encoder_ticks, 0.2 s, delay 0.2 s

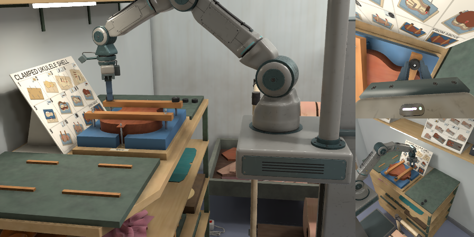R joints 13 44 0 73 0 63 145, 664 -137 1011, 0 0 -100, 38 -93 0, 27. Torso joints 563. Base. Camera 104 1244 1346, 21 -94 -28, -98 -20 -4
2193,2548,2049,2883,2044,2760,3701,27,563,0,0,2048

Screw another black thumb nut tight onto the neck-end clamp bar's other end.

2166,2550,2004,2883,2081,2760,3860,42,563,0,0,2048
